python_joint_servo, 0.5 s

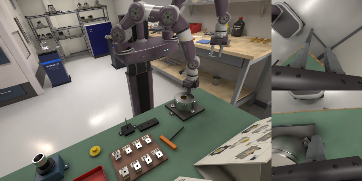R joints -41 51 37 69 1 22 33, 377 88 888, 0 1 -100, -13 99 1, 0. L joints 40 21 19 121 -1 20 -91, 295 388 1060, -1 0 -100, 78 62 -1, 40. Torso joints 858. Base. Camera 874 -485 1420, -78 32 -54, 45 89 -12
right.servo_j([-0.715, 0.895, 0.652, 1.210, 0.010, 0.377, 0.573])
right.gripper.move(0.000)
left.servo_j([0.699, 0.362, 0.337, 2.105, -0.012, 0.341, -1.584])
left.gripper.move(0.040)
torso.move(0.858)
base.move(0.000, 0.000, 0.000)

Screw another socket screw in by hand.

right.servo_j([-0.700, 0.897, 0.649, 1.206, -0.007, 0.383, 0.170])
